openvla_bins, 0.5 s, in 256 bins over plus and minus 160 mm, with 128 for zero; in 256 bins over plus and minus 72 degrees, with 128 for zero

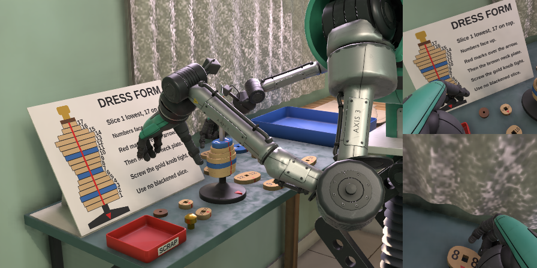R 28 38 1569, -25 97 -1, -69 -17 71, 35, tips 15 12 124, 15 81 126, 7 44 74, -10 40 66, -21 39 59. L -53 43 1046, 26 80 54, 79 15 -60, 96, tips 15 12 123, 21 -106 124, 4 -106 125, -13 -107 122, -28 -104 102. Camera 496, -2 -96 -27

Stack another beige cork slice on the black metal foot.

127 139 133 128 125 128 71 128 132 128 128 122 128 128 128 128 128 128 128 128 128 128 128 128 128 128 128 128 255 128 128 128 128 128 128 128 128 128 128 128 128 128 128 128
